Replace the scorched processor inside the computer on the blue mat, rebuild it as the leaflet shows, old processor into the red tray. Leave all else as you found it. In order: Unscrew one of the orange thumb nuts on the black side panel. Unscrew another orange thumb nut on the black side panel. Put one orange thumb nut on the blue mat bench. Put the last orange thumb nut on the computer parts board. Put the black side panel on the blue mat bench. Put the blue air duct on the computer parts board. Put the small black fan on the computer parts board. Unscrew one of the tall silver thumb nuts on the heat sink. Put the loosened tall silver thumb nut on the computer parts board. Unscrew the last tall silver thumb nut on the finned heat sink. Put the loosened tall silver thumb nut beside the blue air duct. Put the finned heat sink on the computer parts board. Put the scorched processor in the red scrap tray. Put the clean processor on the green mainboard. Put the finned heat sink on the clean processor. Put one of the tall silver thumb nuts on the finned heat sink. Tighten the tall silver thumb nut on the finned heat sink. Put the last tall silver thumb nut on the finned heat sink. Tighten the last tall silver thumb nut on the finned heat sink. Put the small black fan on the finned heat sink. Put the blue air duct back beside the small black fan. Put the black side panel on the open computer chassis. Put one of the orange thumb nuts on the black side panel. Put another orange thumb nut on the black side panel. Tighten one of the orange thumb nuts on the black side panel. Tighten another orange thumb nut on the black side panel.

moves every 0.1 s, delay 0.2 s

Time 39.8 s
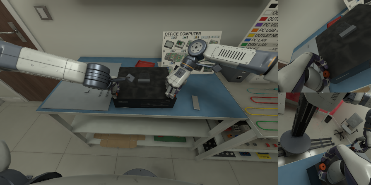C548 R545603342501600500415501447026t515526624i523567625m506567625r490541561l479540555e613544299 L470604343500600499495499400026t515473624i523432625m506433625r490460561l478460555e394525305 E504548

R501500501501544501500r500500502l500500502 L499500501500543500500r500500502l500500502
R501500500501540500500e515485475 L499500502500539499500r500500502
R500500500501537500500 L499500502500536499500e489514494
R499500500500535500500r500499501 L500499502501535499500r500500502e488528499
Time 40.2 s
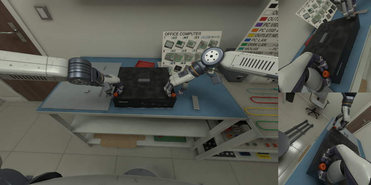C548 R545603342500600499400500509025t515526624i523567625m506567625r490541565l478539559e624541287 L470604342499600500436499423025t515473624i523433625m506433625r490460564l479461559e382528294 E504548

R499500500500535500500 L499500501500535499500e490536503
R500499500500533500500 L499501501500534500500e495536507
R500499500501532500500e495477494 L500501500500533500500e500534510
R500500499500532500500e498492498 L500500500501533500500e504532513
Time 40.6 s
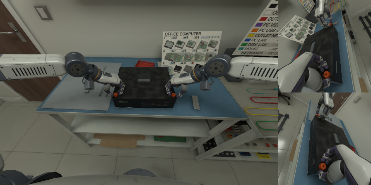C548 R545603342501600499416501554025t515527624i523567625m506567625r490540566l479539559e626533280 L470603343500600500408500460025t515473624i523433625m506433625r490460566l478461560e378536293 E504548

R500501499500534500500e501509503 L500500500500534500500e509531515
R500500501500539500500e502521509 L500500500500539500500
R500500502501544500500e498524517 L501501500500543500500
R500500502500549500500 L501500501501548500500
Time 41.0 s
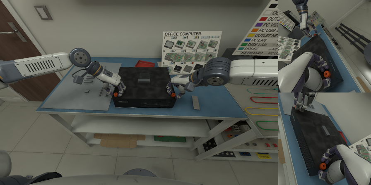C548 R545603342501600499447501585025t515527624i523567625m506567625r490540566l479539559e625529279 L470603343500600500400500504025t515473624i523433625m506433625r490460566l478461560e379549298 E504548

R500500501500555500500 L500501501500555500500
R499500500500560499500 L500501500500560501500
R499500500500565499500e449488546 L500501500500564501500e548496534
R500500501500566499500 L500501501501565501500
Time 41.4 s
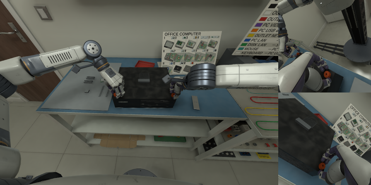C548 R545603342499600499513501599025t515527624i523567625m507567625r490540566l479539559e621534288 L469604343501600500426501567025t515473624i523433625m506433625r490460566l478461560e389554309 E504548

R501500500500566499500e448496537 L500500501501566501500e547482524
R500501499499567499500e446485529 L501500500501567501500e546465518
R500500499499566499500e445472519 L500499501501566501500e544449511
R500499499499559499500t500504500i501496500m500496500e456476512 L499499500501559501500t500496501i500505500m500504501e533460505
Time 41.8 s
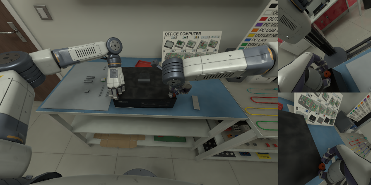C548 R545603342499600501585500553025t515527624i523567625m507567625r490540566l479539559e602531304 L470604342502600500504500600025t515473624i523433625m506433625r490460566l478461560e407552320 E504548

R499499499499537499500 L499500500501536501500
R499501500i500496500m500496500 L500502500500515501500t500496500i500505500m500504500
R500502501499503500500t500503500i500496500m500496500 Lt500494500i500506500m501506500
Rt500503500i500496500m500496500 Lt500494500
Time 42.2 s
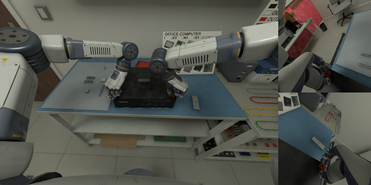C548 R545603342500600500600500490019t515530624i524563625m506564625r490540566l479539559e586524310 L470604343501600500564499577019t515470625i523437626m506436626r490460566l478461560e420538323 E504548

Rt500503500i500496500m500496500 Lt500499500i500501500m500505500
Rt500499500i499500500m500498500 Lt501496499i499503499m500502499
R500500500500499500500t500505499i499498499m500499499r500500499 L500500500501499500500t501490497i499506498m499503498r500500498l501500498
R500500500500482500500t501511497i499495498m499497498r500500497l500500497 L500500500500482500500t501488496i499507498m500503498r500500497
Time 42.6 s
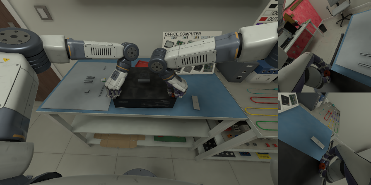C548 R545604342500600500599500489014t515531624i524561626m507560625r490540566l479539559e586524310 L470604343500600500565500576014t515469625i524439626m506440626r490460566l478461560e420538323 E504548

R500500500500458500500t501515496i499493498m499495498l501500497e515490489 L500500500500458500500t501488496i499508498m500505498l501500497e485503496
R500500499500440500500t501513496r500500497 L499500500500440500500r500500497l501500497
R500500499500434500500t501513496i499493498m500495498r500500497l501501498e537491476 L499500500500435500500t502488497r500500497e465503486
R500500499500434500500t500513496r500500497l500500498 L500500500500434499500t503486496i498508497l500500498
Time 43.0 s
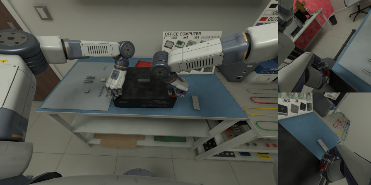C548 R545604342500600499597500525011t516533624i524560625m506558624r490540564l479539557e588523308 L470604343500600500534500594011t514467624i524440626m506441625r491460563l479461557e418539323 E504548

R500500500500433501500r500500497l500500498e552502464 L500499500500433499500t504485495m499505497r500500497l500500498e453499475
R500500499500435501500r500500497l500500498 L500499500500434499500t504484495i498509497m499506497l500500498
R500499499500435501500e552513457 L499499500500436499500r499500497l500499498e454494466
R500499499501442500500t500512496r500501497l500501498 L500499499500443499500m500505498r499499498l500499498
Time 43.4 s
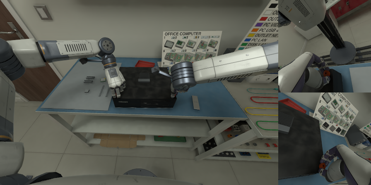C548 R545604342501600499541501591011t516533624i524559625m506559625r490540560l479540555e605521297 L469604343500600501448499585011t514467624i524441626m506441625r491460560l479461554e403540316 E504548

R500500499501450501500e528506469 L500499499500451499500e469491470
R500500499500458501500 L500500499500458499500t504486496i498508497r500499499l500499498
R500500499499461501500m500494498r499501499l500501498 L500499499500461499500t504484495i498509497r500499499e482487477
R500500499499463500500 L500499499500463499500t504486496i498508497r500499499l500499499
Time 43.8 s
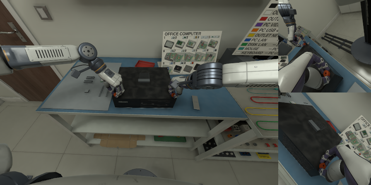C548 R545604342501600500468500595011t515534624i524560625m506559625r491541557l479541552e621526283 L469604343500600500404500528010t514467624i524441626m506441625r490459557l479460552e387537304 E504548

R499499500500466501500e510517496 L500499499500466500500t504485495r500499499
R499500500500467501500r500502499e513533499 L500499499500467500500t504484495i498509497r500498499l500499500e500473486
R500500499500467501500e513542502 L501500499500468500500
R500499499500469500500e507538506 L500499499501470500500e513464492
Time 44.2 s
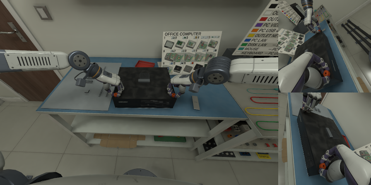C548 R545604342501600500427501569011t515533624i524559625m506559625r490541557l478542551e625527279 L469604343500600500402500479011t514467624i524441626m506441625r490458556l478459551e382532296 E504548

R500499499500471500500t500509498i499496499m501496499 L500499499500472501500e512470495
R500500499500472500500t500508498e498521511 L500500499500473501500e508484498
R500500499500473500500 L500500499500473501500e501500501
R500500499500470500500m500496498 L500500498500470501500e495516505
